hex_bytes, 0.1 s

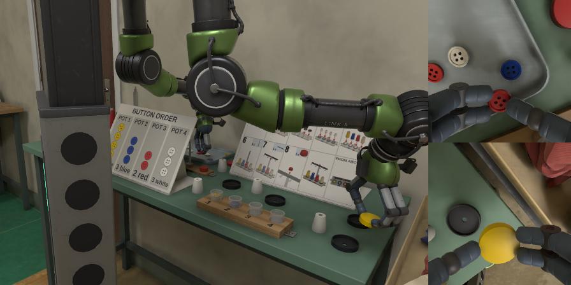R 331 336 639, 2 100 -4, 30 -4 -95, 33, tips 0 -27 129, 12 24 131, -12 24 130. L -28 395 1251, -2 100 5, 30 5 -95, 13, tips 0 15 128, 12 -15 130, -12 -15 130. Base. Camera 429, 1 27 96, 100 -3 0

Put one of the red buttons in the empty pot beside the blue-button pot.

800800800800800800DB58008008008008008008008008008109667CF800800800FFF800800800800800800800800800800800800
